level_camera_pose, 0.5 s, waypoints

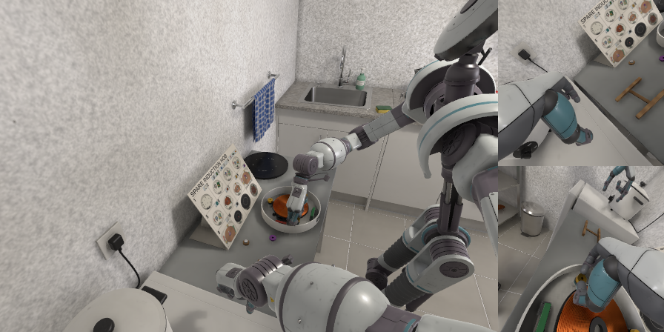R 173 872 854, 1 100 1, -53 1 -85, 8, tips 24 36 133, 27 75 136, 9 54 88. L -66 747 433, -1 100 0, 77 1 -63, 50, tips 21 -10 153, 21 -106 155, 8 -54 93. Base. Camera 1702, -2 56 83, 100 4 0
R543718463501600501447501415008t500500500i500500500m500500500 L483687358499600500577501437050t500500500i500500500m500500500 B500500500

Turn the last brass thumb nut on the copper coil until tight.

R544718464500600501400500501000t501503499i501495498m500501496 L483687358499600500577501437049m500500499
